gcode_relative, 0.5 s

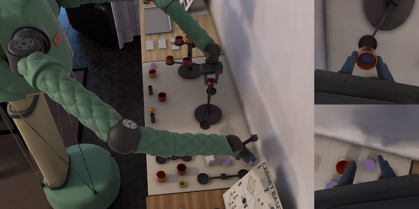R 1009 -446 68, 51 28 -81, 48 -88 -1, 54. L 908 22 116, 0 0 -100, -100 0 0, 46. Base. Camera 634 -1355 1397, -2 70 -72, 100 -6 -8

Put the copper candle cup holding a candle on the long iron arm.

T1 G91 G1 X0.9 Y0.9 Z-16.4
T2 G91 G1 X0.8 Y-10.9 Z-6.3 A-0.1 B0.0 C-0.5 S36.8
